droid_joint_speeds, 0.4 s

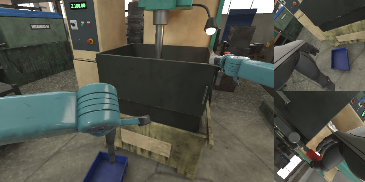R joints 128 67 -122 64 12 -26 -4, 664 -715 1144, 35 -94 3, 93 34 -9, 35, tips 16 19 124, 21 70 125, 4 69 125. L joints 112 5 -89 102 -116 94 -84, 487 -59 985, 0 0 -100, -100 0 0, 96, tips 15 12 123, 21 -106 124, 4 -106 125. Torso joints 222. Head -22 27. Camera 189 -35 1305, 83 -33 -45, -37 -93 0

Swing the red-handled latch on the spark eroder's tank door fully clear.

[0.01, 0.24, 0.13, 0.41, -0.16, -0.16, 0.18, 0.66, -0.003, 0.007, 0.001, 0.000, 0.002, 0.003, 0.000, 0.000, 0.000, 0.00, 0.00, 0.00, 0.00, 0.00, 0.00, 0.00, 0.00, 0.000, 0.000, 0.000, 0.000, 0.000, 0.000, 0.000, 0.000, 0.000, 0.000, 0.00, 0.00]
